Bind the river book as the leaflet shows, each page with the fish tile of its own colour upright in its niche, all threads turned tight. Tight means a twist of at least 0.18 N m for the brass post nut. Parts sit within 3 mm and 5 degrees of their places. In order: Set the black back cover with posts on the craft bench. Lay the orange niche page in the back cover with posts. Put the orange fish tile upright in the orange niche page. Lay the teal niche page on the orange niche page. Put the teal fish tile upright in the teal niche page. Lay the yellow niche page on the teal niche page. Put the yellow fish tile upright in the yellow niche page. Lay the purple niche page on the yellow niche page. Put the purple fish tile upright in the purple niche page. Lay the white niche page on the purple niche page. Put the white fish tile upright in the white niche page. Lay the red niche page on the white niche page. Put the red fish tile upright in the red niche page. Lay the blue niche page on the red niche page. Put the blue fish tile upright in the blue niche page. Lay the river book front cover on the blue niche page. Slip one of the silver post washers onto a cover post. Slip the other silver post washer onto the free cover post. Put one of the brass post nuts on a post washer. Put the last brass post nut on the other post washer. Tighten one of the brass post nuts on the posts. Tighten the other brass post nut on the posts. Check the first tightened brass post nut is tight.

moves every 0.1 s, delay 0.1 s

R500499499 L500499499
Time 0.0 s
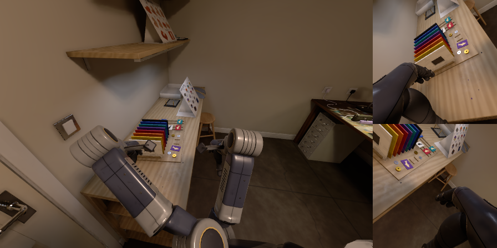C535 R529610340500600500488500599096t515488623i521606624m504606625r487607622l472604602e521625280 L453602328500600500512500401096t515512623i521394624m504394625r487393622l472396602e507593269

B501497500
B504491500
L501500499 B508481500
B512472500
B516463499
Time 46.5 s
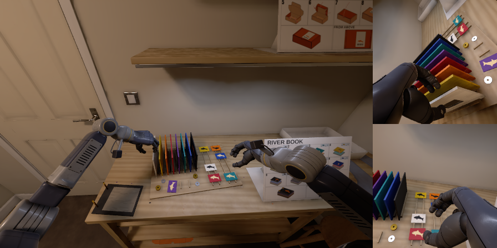C535 R549607340452586517519491598032t515523625i524570626m506570625r490540566l478539560e621591251 L458621367496596528404504474025t515473625i524434626m506433625r490460566l478461559e403597286

R500499499500500499500t500505499i500496499m500495499r500500499l501500499 L538504528505509504500t500496499i500503499m500503499r500500499
Rt500502500i500499500m500499500r500500499l501500500 L524502516503505503500t500498500i500504500m500504500r500500501
R499499498r500501500 L508500505502502501500t500499499i500503499m500502499r500499500
Rr500500501 Lt500495499i499504499m500503499r500500499l500500499
Ri500501500 Lt500501500i500501500m500501500r499500500l501500500
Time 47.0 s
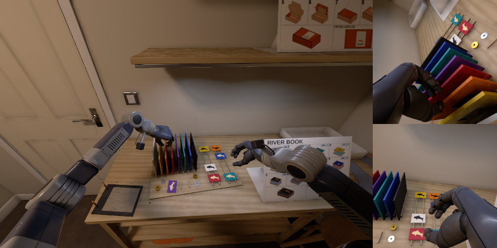C535 R549608340452586517519491598028t515525624i524568626m506568625r490540566l479539560e621590251 L471623378494594534401500485012t515467624i524441625m506440625r490460566l478461559e412593294

Lt500497500i500502500m500502500r500500499
Lt501494498i500504499m500503499r500500497l500500498
R500500500 L499499499t500501500i500501500m500499500r500500501l500500501
Lt500498500i500501500m500501500r500500501l500501500
R499500499 Lt499503502i500498501m500499501r500500502l500500502
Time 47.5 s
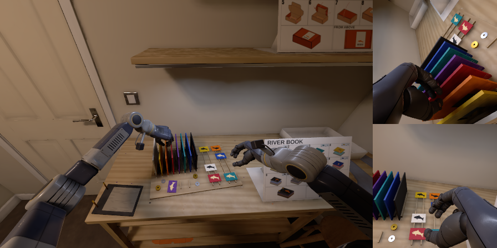C535 R549608340452586517519491598028t515525625i524569626m506568625r490540567l479539560e621590251 L471623378495594534401500484006t516463623i523444625m506442624r490460565l479461559e412593294

Lt500499500i500501500
L499499499t500502500i500499500
Lt500501500i500499500
L499505501
L498515506
L498518507t500499500
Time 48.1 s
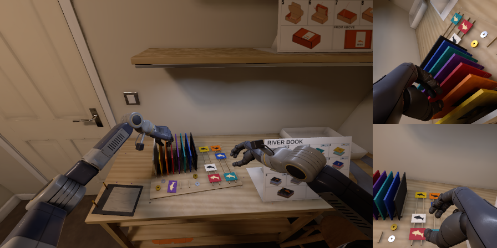C535 R549608340452586517519491598028t515525625i524569626m506568625r490540567l479539560e622591251 L470626379495594534401500484009t515465624i523442625m506442625r490460566l478461560e413594294

L499512504
L498506501
L498505500
R499499498 L498504500
hold
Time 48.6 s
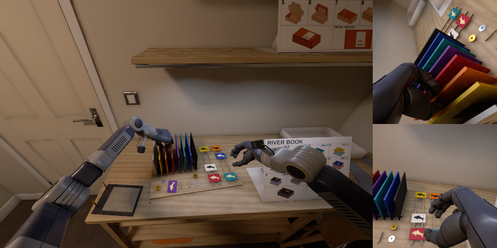C535 R549608340452586517519491598028t515525625i524569626m506568625r490540567l479539560e622591251 L470631381495594534401500484008t515464624i523442625m506442625r490460566l478461560e415596294

hold
L499499499t500497500i500504500m500504500
Lt500496500
Li500505500m500505500
Lt500501500i500501500m499500500
Lt501493498i499503499m500503499r500500499l501500499
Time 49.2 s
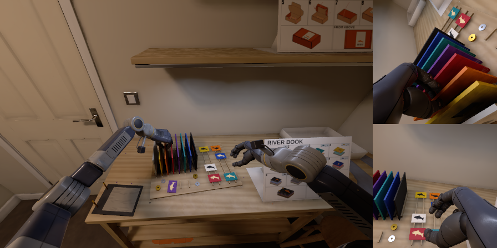C535 R549608340452586517519491598028t515525625i524569626m506568625r490540567l479539560e622591251 L470631381495594534401500484004t515463625i524445626m507445626r490460566l478461560e415596294

Lt501486495i499506497m499505497r500500497l501500497
Lt502481493i498508497m500508496
Li498508497r500500497
Li498509496m499508496r500500497l501500498
Ll501500498
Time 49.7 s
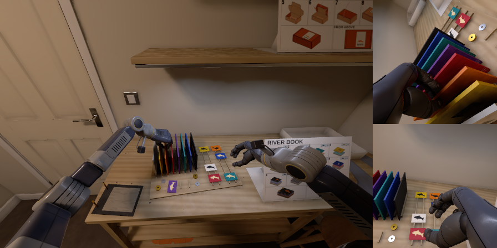C535 R549608340452586517519491598028t515525625i524569626m506568625r490540567l479539560e622591251 L469631381495594534401500484001t515461624i523445625m507445625r490460563l479461557e415596294

Lr500500497l501500498
Li498509497m500508496r500500497l500500498
hold
Lr500499497l500500498
L500498498
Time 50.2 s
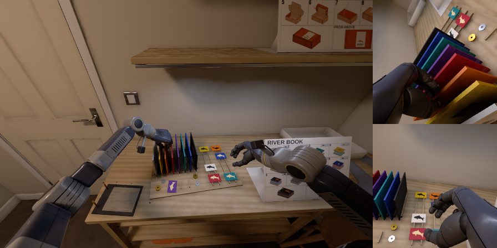C535 R549608340452586517519491598028t515525625i524569626m506568625r490540567l479539560e622591251 L470631381495594534401500484001t515462624i523446625m506446625r490460559l479461554e415596294

hold
Lr499499499l500499499
hold
hold
R494497499498501503500 L500483498499500500500r500498499l500499499
R488495498497502506500 L501467495497500500500
